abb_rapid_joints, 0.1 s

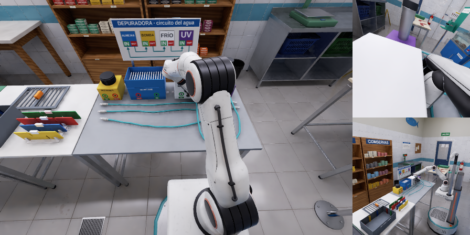R joints -15 37 87 -67 82 120, 705 4 34, 26 -7 -96, -22 -98 1, 1, tips 17 51 153, 26 82 156, 9 64 89, -14 61 80, -31 59 72. Torso joints 478. Base. Head -2 52. Camera 15 154 688, 62 -2 -79, -3 -100 0
MoveAbsJ [-14.8,37.4,86.7,-66.7,82.1,119.6], vmax, fine, tool0;
g_MoveTo 1.0;
Set_thumb [17.4,50.7,153.0];
Set_index [25.6,82.1,156.1];
Set_middle [9.0,63.9,88.7];
Set_ring [-14.4,61.1,79.8];
Set_little [-31.1,59.1,72.2];
Set_torso [478.4];
Set_base [0.0,0.0,0.0];
Set_head [-2.0,51.9];

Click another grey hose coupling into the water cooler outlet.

MoveAbsJ [-14.7,36.4,87.9,-66.9,79.7,118.7], vmax, fine, tool0;
g_MoveTo 0.0;
Set_thumb [26.4,68.7,144.5];
Set_index [29.6,62.1,145.6];
Set_middle [8.9,63.9,88.6];
Set_ring [-14.4,61.6,78.8];
Set_little [-30.4,59.1,72.1];
Set_base [0.2,0.0,0.0];
Set_head [-1.9,52.0];
